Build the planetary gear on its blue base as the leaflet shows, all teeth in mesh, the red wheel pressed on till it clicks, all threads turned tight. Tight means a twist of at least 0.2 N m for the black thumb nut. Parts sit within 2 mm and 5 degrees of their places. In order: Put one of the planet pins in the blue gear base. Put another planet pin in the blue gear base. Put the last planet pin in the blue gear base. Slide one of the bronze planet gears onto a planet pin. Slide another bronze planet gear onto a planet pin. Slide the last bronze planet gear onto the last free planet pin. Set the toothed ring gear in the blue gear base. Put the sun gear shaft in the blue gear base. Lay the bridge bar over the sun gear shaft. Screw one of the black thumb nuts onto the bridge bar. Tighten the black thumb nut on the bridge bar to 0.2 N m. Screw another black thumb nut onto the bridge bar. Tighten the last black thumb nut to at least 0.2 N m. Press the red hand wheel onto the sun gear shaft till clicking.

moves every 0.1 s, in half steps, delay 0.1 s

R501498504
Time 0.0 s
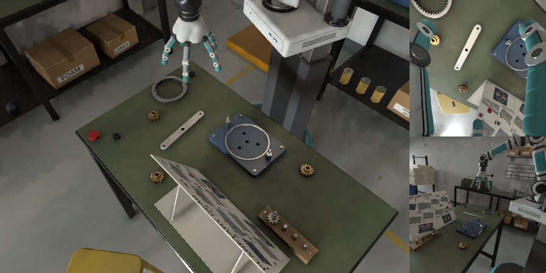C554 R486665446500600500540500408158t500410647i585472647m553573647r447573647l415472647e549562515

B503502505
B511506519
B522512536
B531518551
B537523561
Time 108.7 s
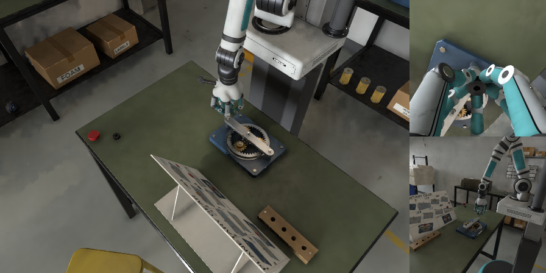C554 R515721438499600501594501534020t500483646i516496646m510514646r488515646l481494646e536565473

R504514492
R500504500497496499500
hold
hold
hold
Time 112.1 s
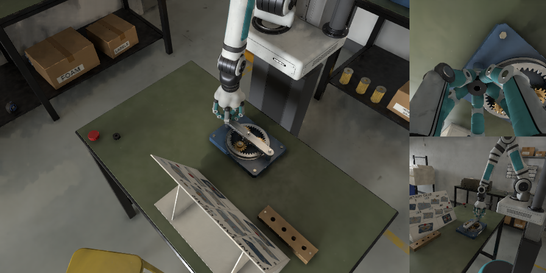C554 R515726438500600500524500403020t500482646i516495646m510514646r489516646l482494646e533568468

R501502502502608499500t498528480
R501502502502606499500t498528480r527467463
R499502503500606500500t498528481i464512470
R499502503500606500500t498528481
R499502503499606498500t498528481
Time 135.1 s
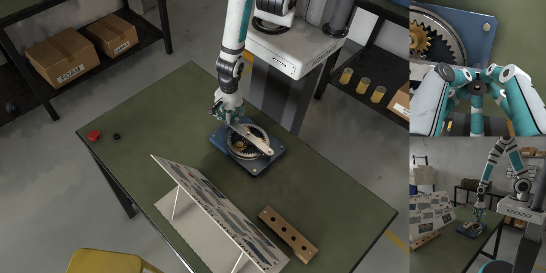C554 R515728438501600500513500599020t500482646i516495645m510515646r488514646l482494646e532569466

R501498504500530500500t500499500i500499500m500499500r501500500l500501500
R501498504500510500500m500500499r499500500l500499500
R499498504501504502500t500500499i500501499m500500499r499500499l500500499
R499500503501504502500t500500499i500501499m500500499r499500499l500500499
R501500502498500501500t500499499i502501499m501502499r499501499l498499499
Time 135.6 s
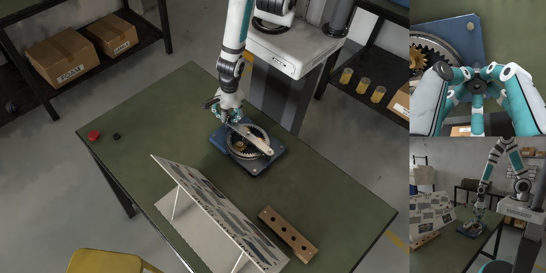C554 R515727438500600500536500593025t500479647i519493646m513516646r487516647l480494647e532569467

R501498502498464501500t500497499i503500499m501503499r498503499l497498499
R499498504500422500500i503500499m501503500r498502500l497498500
R499498503500400500500t500499500i502500500
R501498502500394500500t500499501i501499501r499501501
R501498502500394500500i501499502
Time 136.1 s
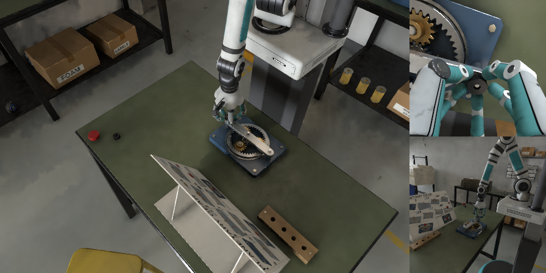C554 R515727438500600500480500598031t500476646i522493645m514519646r485519646l477493646e532569467

R499498503500394500500i501499501r500501500
R499500503500394500500m501501500r500501500
R501500504500396500500
R501498504500396500500t500499500
R499498503500394500500
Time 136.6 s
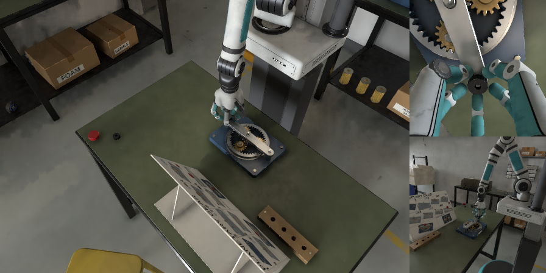C554 R515727438500600500407500538033t500476646i523492646m515520646r485520646l477492646e533569467

R499498503500394500500
R501500502500394500500
R501500502500394500500
R499498503500394500500i501500500
R499498503500396500500
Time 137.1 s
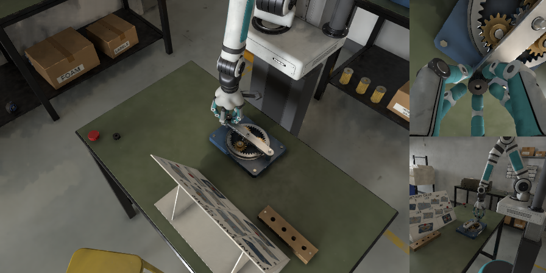C554 R515727438500600500418500443034t500475646i523493646m515520646r485520646l477492646e533569467

R501498502500396500500
R501498502500394500500
R501498502500394500500
R499500504500394500500
R499500504500394500500
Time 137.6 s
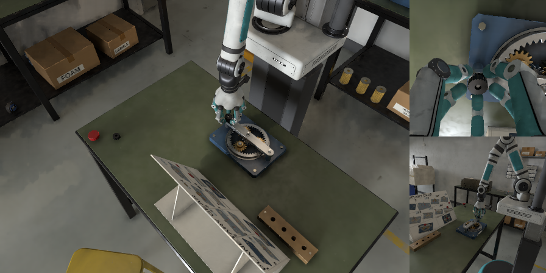C554 R515727438500600500502500400034t500475646i524492646m515520646r485520646l477492646e533569467

R499498503500394500500
R501498502500394500500
R501498502500396500500
R501498502500396500500
R499498503500394500500
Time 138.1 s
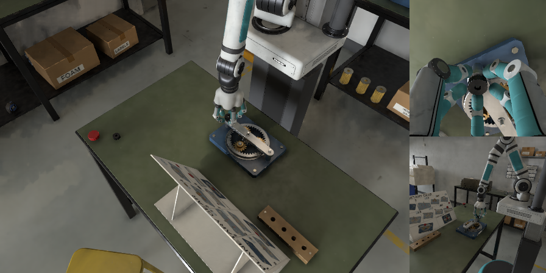C554 R515727438500600500584500446034t500475646i524492646m515520646r485520646l477492646e532569467

R499498504500394500500
R499500504500394500500m500501500
R501500502498394501500t500503500i497501500m498498500r502498500l502501500
R501498502498396501500t500505500i496501500m496495500r503497500l503501500
R501498504500418500500i496501500r503497500
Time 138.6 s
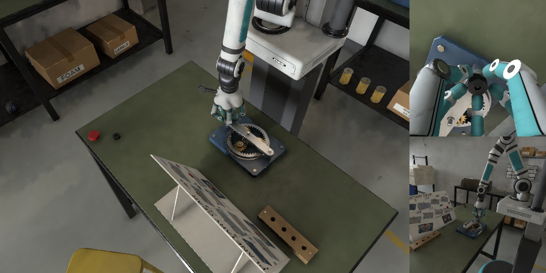C554 R515727438500600500591500541031t500476646i523493646m514519646r486519646l477493646e532569467

R499498503500460500500t500505500i495501500r503496500l504501500
R499498503500490500500t500499500i496502500m497496500r503496500
Rt500499500i495502500m501500500r499500500l499500500
R501500502t500512493i485505491m491486490r510486490l515505491
R501500502500524500500t500524486i471510478m482474478r519474478l530510479
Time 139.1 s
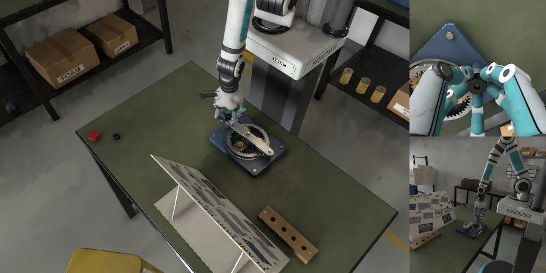C554 R515727438500600500577500564025t500479647i518494647m511516647r488516647l479493647e533568467

R501500502500566500500t500525485i469511475m481473476r520473476l532510477
R501498502500594500500t500521487i472510479m482476480r518476479l528508481
R499498503498604501500t500522486i471511477m481475478r518474478l530507479
R499498503498604501500t500526483i466513471m479470472r521470472l535508474
R499498503500604500500t500528480i464514467m477468467r522467467l538508469
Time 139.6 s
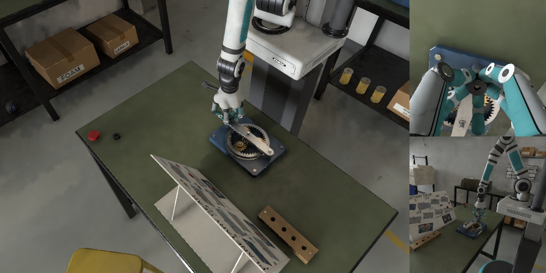C554 R515728438500600500600500499021t500482645i516494646m510515645r490516646l481496645e532569466

R499498503500606500500
R499496503500606500500t500528480
R499496503500600500500
R499498503500582500500
R499498503500562500500
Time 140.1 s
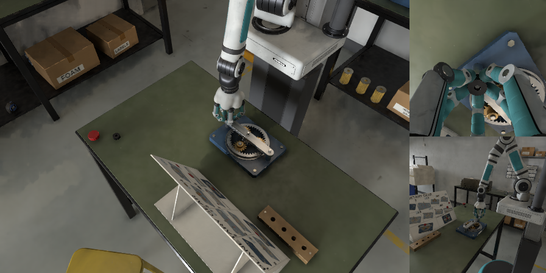C554 R515728438500600500558500418020t500482645i516494646m510515645r490515645l482496645e532569466

R499496503500554500500
R499496503500554500500
R499498503500554500500i464514467m478467467l537507469
R499498503500552500500
R499496504500552500500
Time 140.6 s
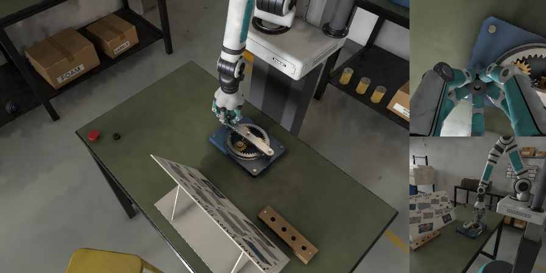C554 R515728438500600500510500400020t500482645i517494646m510515645r490515645l482495645e532569466

R498498505498554501500
R499498504498554501500i465515468
R499496504500552500500
R498498505500552500500
R499498504500554500500i465516468l538506470
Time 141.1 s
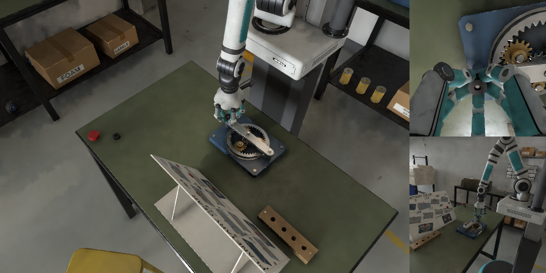C554 R515728438500600500461500408020t500482645i516494645m510515645r490515645l482496645e532569466

R499498504500554500500
R499498504500554500500
R499498504501554502500
R499498504501554502500
R499498504500552500500i466518468r520466468l538505470
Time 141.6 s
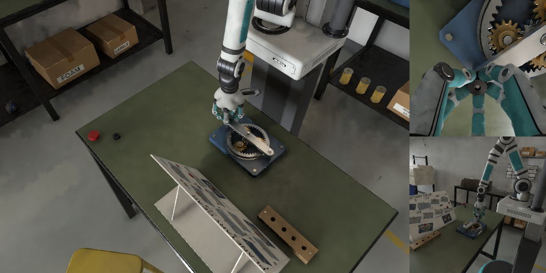C554 R515728438500600500422500438020t500482645i516493645m511514645r491515645l482496645e532569466

R499498504500554500500
R499498504500554500500
R499498504500550500500
R499496504500538500500i466520468r517465468l538504470
R499498503501526502500i467522468m474470467r516464468l535509472
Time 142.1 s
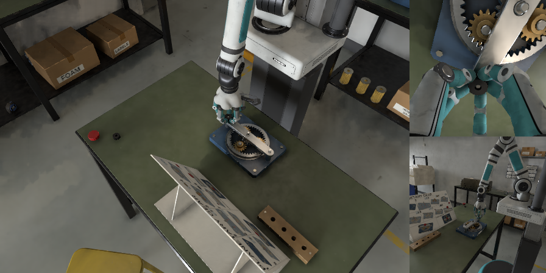C554 R515728438501600500402500482020t500482645i516491645m514513645r493517645l484493644e532569466

R501498502500498500500
hold
Rt501528480i467522468m473470468r515463468l534510472
hold
Rt501528480i467522468m474470467l534512472
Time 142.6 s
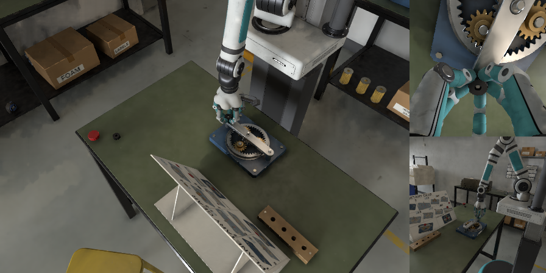C554 R515728438501600500402501480020t500482645i516492645m512514645r492516645l484492644e532569466

hold
R499498504500512500500t501528480i467523468r515463468
R499498503501524502500
R499498503501528502500t501528480
R499498503500526500500t501528479m473470466r514462467
R499498503500520500500t501528480i468524468m473471467r513461467
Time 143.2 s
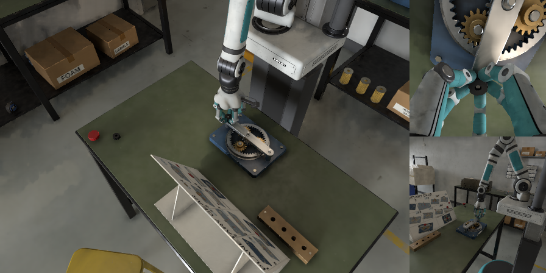C554 R515728438500600500400500492020t500483645i516492645m513513645r493517645l484494644e532569466

R499498503500510500500t502528480i468525467m472471467r512460467l535509472
Rt502528480i468526467
Rt502527480r512460467
Rt502527480m472471467
R499498503500512500500t502527480i468526467r511460466
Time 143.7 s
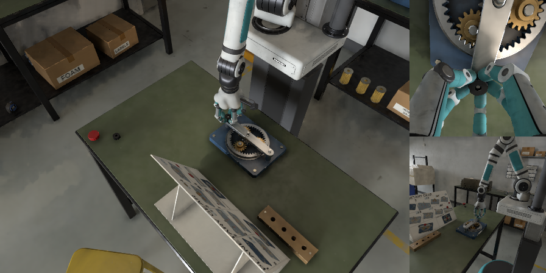C554 R515728438500600500400500500020t500483645i516492645m513513645r492517645l483494644e532569466

R499498503500524500500t502527480m471471466r511459466
R499498503500530500500t502527480i469527467
R499498504500528500500t502527481
R499498504500520500500t502527481r510459466
Rt502529479i469508475m473471467r513460466l534514471
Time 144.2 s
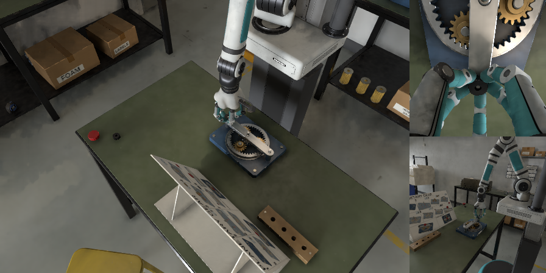C554 R515728438500600500401500516020t500482645i517507643m511514645r491516645l484492645e532569466

R498498494t500528480i476488485m494469476r526479473l529515472
R494496489498502501500t500526481i478487488m502476486r527489480l525517476
R494498489
Ri477487486
R500500500500500500500t500527481m501475484r526487479l525518475
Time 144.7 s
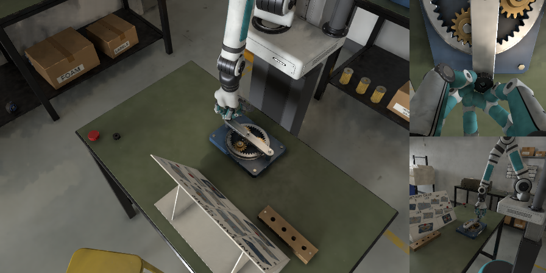C554 R515728440500600501402500521015t500484644i506518633m488510635r485497638l492490641e532569467

hold
Rm500475483
Rt500524483i475487484
R501500502
hold
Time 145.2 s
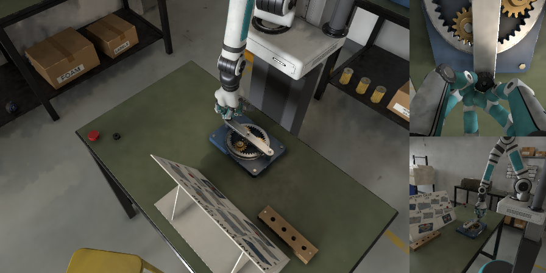C554 R516728440500600501402500521012t500486643i507519634m489510635r487497638l494489641e533568467

R500500500i475487484m500475483r524487479l523520475
Ri475487483
Rt500524482m501475483r523487479l522521475
R501498502i476488483m502475483
Ri477488483r522487479l522521475
Rt500524481i478488484m503475483r521487479l521521474
hold
R499500498t500522483i480489485m503478485r519486480l521519476
R497500491498500501500t500511491i490486494m508487495r512494490l512514488
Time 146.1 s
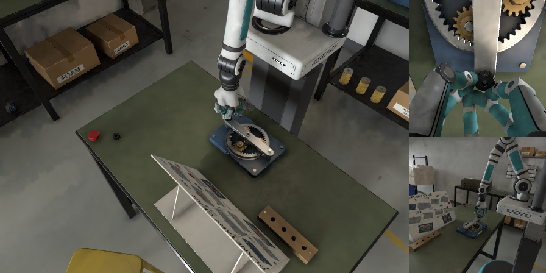C554 R516727440500600501402500521011t500486643i509518634m491507634r485498638l492490641e533568467

R494500483t500493500i510481507m519505507r499511503l492507501
Rt500483503i524476512m527516512r490523508l480502506
Rt500483503i525477512m525518512r489522508
R501502489t500488502i524478512m524516511r491515505l486500504
Rt500497501i513484507m517508506r499508503l494500502
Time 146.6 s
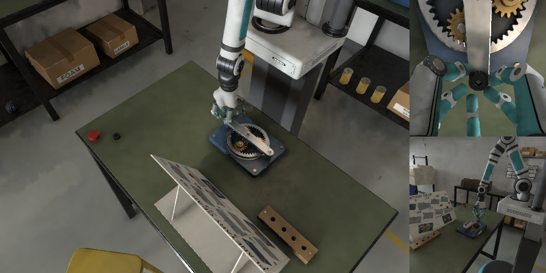C554 R515727438500600500402500521045t500468646i532496645m515523645r475519645l474493646e532569467

Ri501494502m505502502r503504502l498500501
Rt500503500i496499499m500499500r505502500l499499500
R499496504i495501499m497498499r504500500l500499500
R501492504i496501499
R501482502t500501500i497501500r502500500
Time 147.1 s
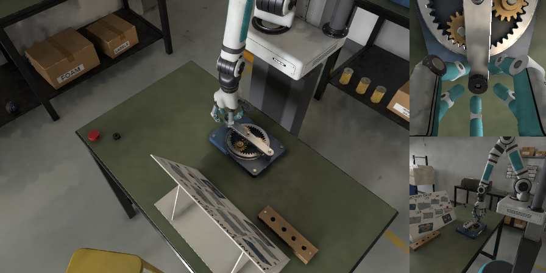C554 R515727438500600500402500521045t500470646i531491647m519524647r479523647l472492647e533568467

R494470502500496500500r502500500
R477464502500486500500i498500500m499500500
R458466500500478500500l501499500
R434472498500474500500r501500500
R416480495500472500500i499500500r501500500
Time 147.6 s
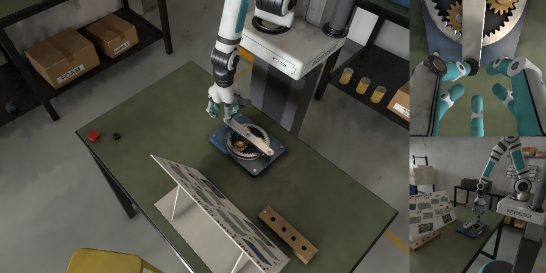C554 R509720437500600500400500509044t500470646i529491647m518524647r481524647l472491647e534565473

R408488496500470500500t500501500
R407492494500468500500i499500500m499500500r501500500
R408494496501468502500
R408496496501468502500
R408498496501466502500
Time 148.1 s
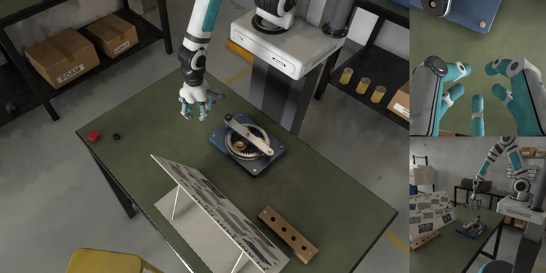C554 R484717436501600500402501480042t500471646i528491647m517524647r482524647l472491647e525568474

R407498494501466502500
R408498496498464501500
R408498496498464501500
R408498496501464502500
R408498496501464502500
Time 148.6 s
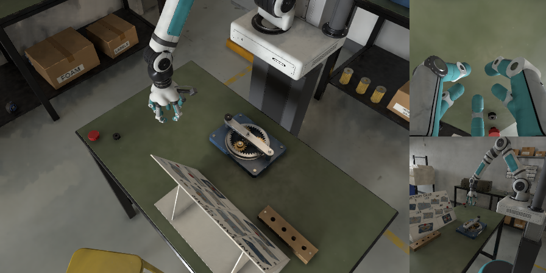C554 R458717434501600500414500450042t500471646i528491646m517524647r483524647l472491647e512575472

R408500496501464502500
R407500494499466503500
R407502494498466501500
R409506495500466500500
R409512495501466502500
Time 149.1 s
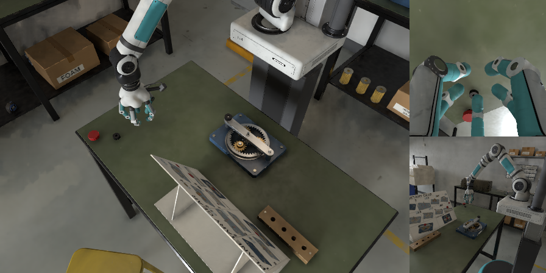C554 R433718432501600500435500424042t500471646i528491646m517524647r483524647l472491647e500585470

R411518495499466503500
R414528496499468503500
R425538496501470502500
R444548498500472500500
R464548500498472501500
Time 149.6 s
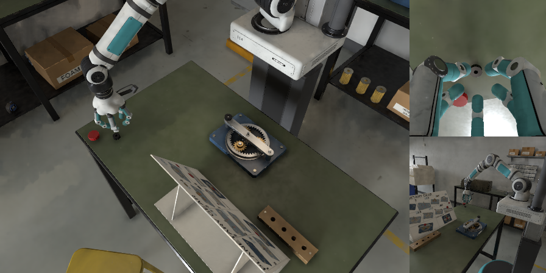C554 R410725430501600500461501408042t500471646i528491646m517524647r483524647l472491647e486602468

R483538500499474503500
R496524499499480503500
R503510501501488502500
R503502501
hold
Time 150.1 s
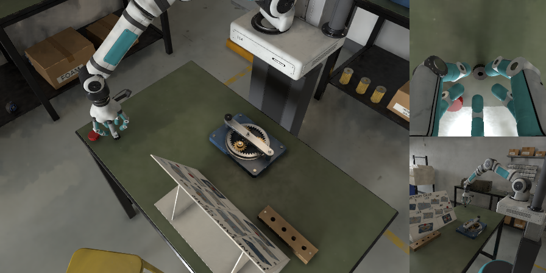C554 R407733430500600500478500402042t500471646i528491646m517524647r483524647l472491647e482611467

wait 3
R503498501
hold
hold
R503504497
R502512495
R502520495
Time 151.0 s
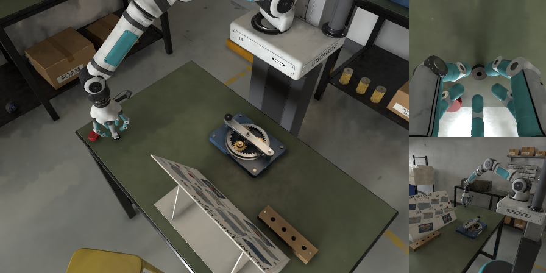C554 R407734430500600500478500402042t500471646i528491646m517524647r483524647l472491647e482612467

R501522497498500501500
R502524499
R501526502
R500522500
R501516502t500501500i499500500m499498500r501499500l502501500
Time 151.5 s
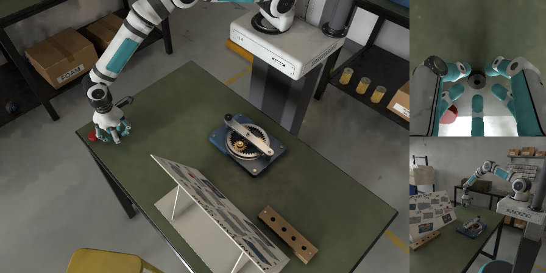C554 R407741429500600500478500402042t500471646i528491646m517524647r483524647l472491647e480616466

R503508501t500505500i495501500m497496500r503496500l505502500
R501502502t500508500i492503500m495493500r505493500l508503500
R503500501t500510500i490503500m494491500r507491500l510503500
Ri490503500m497495500r505494500l506502500
Rt500505500i495502499m497495499r504495499l506502499
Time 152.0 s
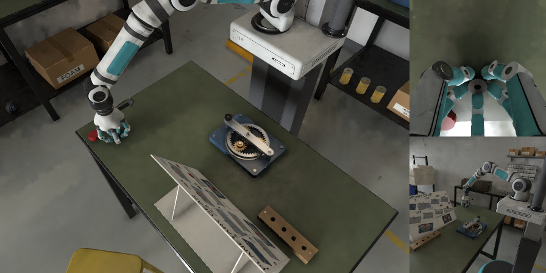C554 R407743429500600500478500402025t500480647i520493647m512517647r488517647l480494647e480618465

Rt500506497i492503495m494492495r506492495l510503495
Rt500517489i476508483m484479483r516478482l526508482
Rt500527480i464512469m477468469r523468468l538512468
Rt500529478i461513466m476466465r524466464l540514464
Ri462512467r523466465l538514465
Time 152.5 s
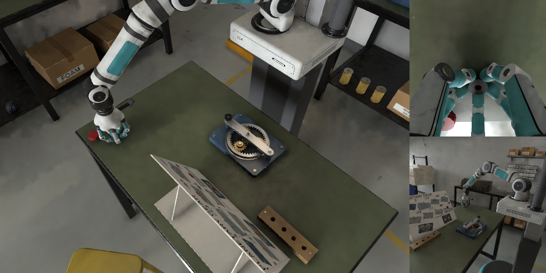C554 R407743429500600500478500402021t500483645i517494645m510516646r489516646l483494646e480618465

R501496502t500528480l538515466
R501484502500494500500t500527480i463513468
R503466501500488500500
R513444500500480500500
R525428498500474500500
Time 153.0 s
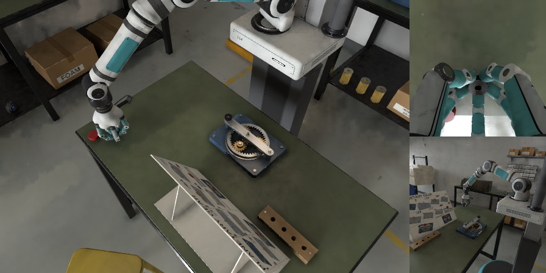C554 R407739429500600500484500401020t500483645i517494645m510516646r490516646l483494646e480616466

R545422491500472500500
R568426487502470499500
R583442484502468499500
R593458482499468498500
R600474482499468498500
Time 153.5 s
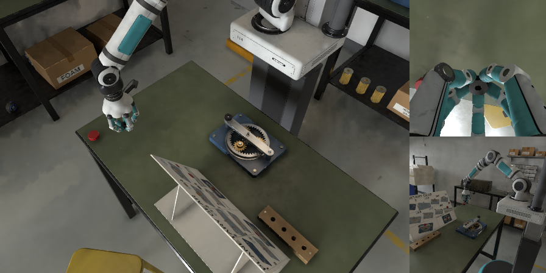C554 R424721425499600500512500401020t500483645i517494645m510516646r490516646l483494646e491596466

R602482482499466498500
R604490481500464500500
R604496481500464500500i464514468m477465465r522465465l537516466
R604498481501464497500
R604498481501462497500
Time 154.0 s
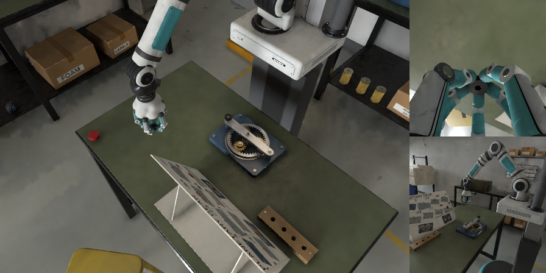C554 R451718420500600500543500410020t500483645i517494645m511516646r490516646l483495646e506583465

R604498483499462498500
R604498483499462498500
R602496482500462500500
R602498482500462500500
R604498483499464498500
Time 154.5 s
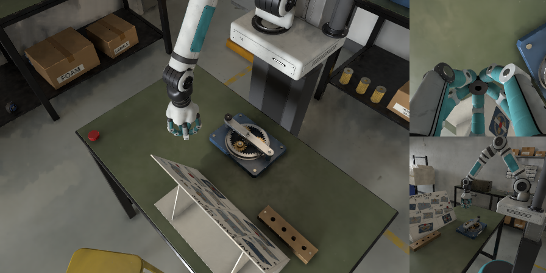C554 R479718414499600500572501431020t500483645i517494645m511516646r490516646l483495646e519576463

R602498484499464498500
R602498482499462498500
R602498482499462498500
R602498484499464498500
R602498482499466498500
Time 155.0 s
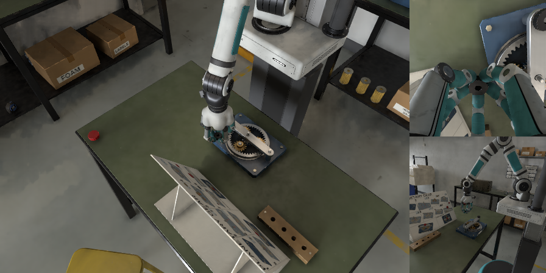C554 R507718408500600500592500460020t500483645i517494645m511516646r490516646l483495646e532572461

R602498482499466498500t500527481i464515468r522464464l537516466
R602498482499466498500
R602500484499468498500
R602502482497470499500
R592506485497470499500
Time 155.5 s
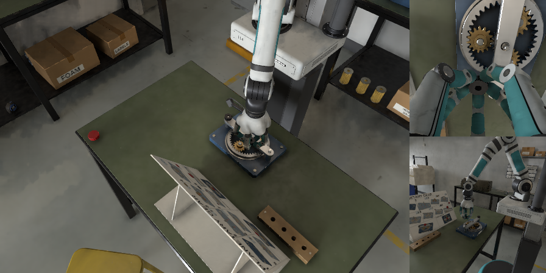C554 R535718403500600500600500490020t500483645i517495645m510516646r489516646l483495646e545570458

R576510488499470498500
R548514492499474498500
R522516497499478498500
R506512500500486500500
R501502502500494500500m478464464r522464464l537517466
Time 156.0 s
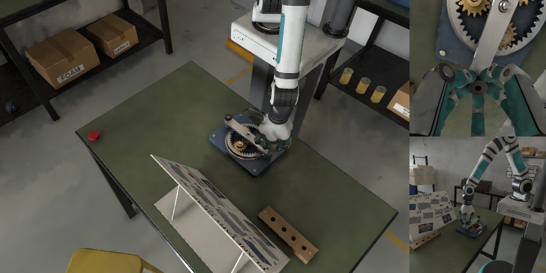C554 R549722400500600500599500514021t500483645i517495645m510516646r489516646l483495646e552572454

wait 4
R499498503
hold
R499498503
hold
R499498503
hold
R499500503t500526481i464515469l537517466
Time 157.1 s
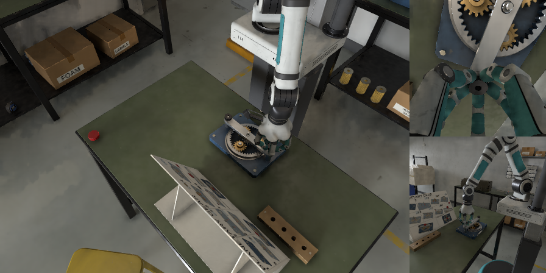C554 R549722400500600500599500516020t500483645i517495645m511516646r489516646l483495646e552573454

R499504503
R499506503
R499506504
R501506504
R501506504i463510469
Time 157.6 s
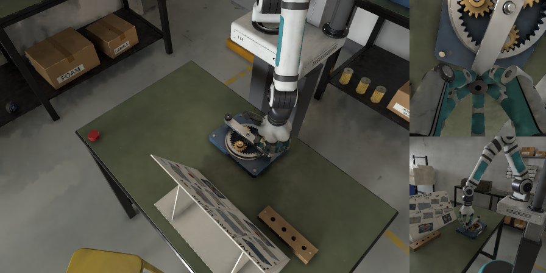C554 R549724400500600500599500516020t500483645i518499645m511515646r490516646l483495646e552573452

R501506502
R499508503i463508470m477465464l536518466
R499508503
R499506503
hold
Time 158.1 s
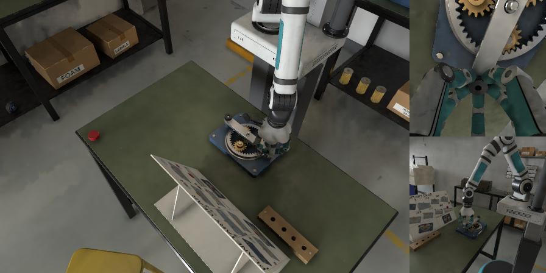C554 R549726400500600500599500516020t500483645i518498645m511515646r490516646l483495646e552575451

R499502503i463507470
hold
hold
R499502503500544500500
R499502504500588500500i462506470m476466465
R499502504500604500500
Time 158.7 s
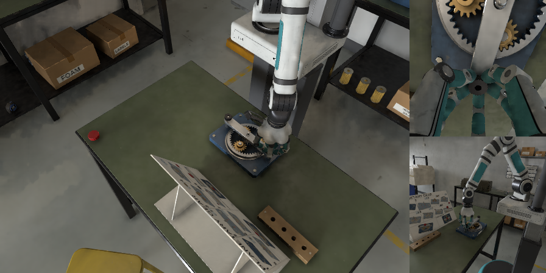C554 R549726400500600500600500494020t500483645i518497645m512514646r490516646l483496646e552575450

R499502504500604500500
R499502504500606500500
R499502504502606499500r520463464l537516467
R499502504502606499500
R499502504500606500500
